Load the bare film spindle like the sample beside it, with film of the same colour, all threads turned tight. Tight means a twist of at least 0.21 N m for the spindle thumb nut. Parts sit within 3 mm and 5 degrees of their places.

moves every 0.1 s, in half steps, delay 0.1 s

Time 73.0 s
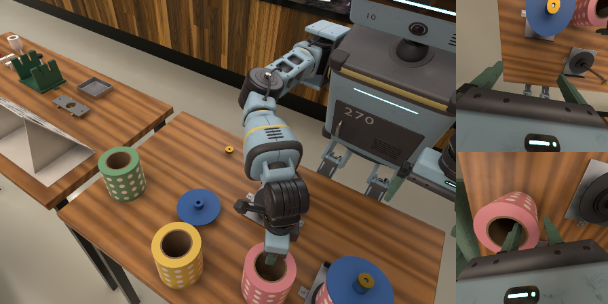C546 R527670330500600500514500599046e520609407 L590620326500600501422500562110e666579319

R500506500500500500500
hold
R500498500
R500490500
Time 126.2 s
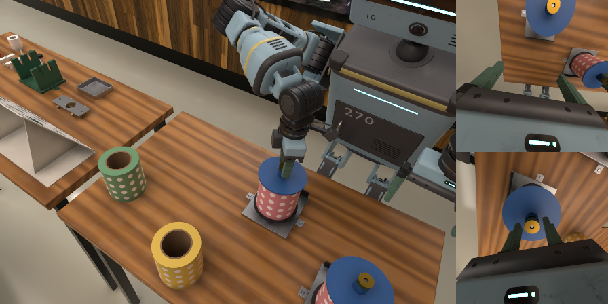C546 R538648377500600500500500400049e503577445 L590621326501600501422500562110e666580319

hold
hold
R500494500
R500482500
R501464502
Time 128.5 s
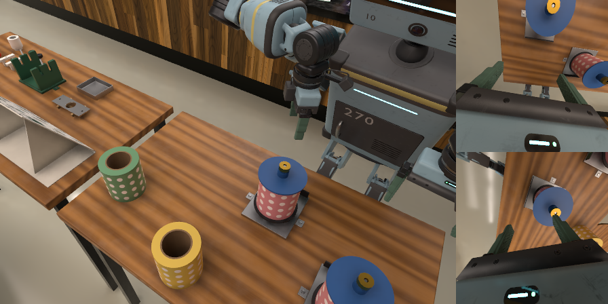C546 R543625394500600500500500400080e500576457 L590620326501600501422500562110e666580319

done
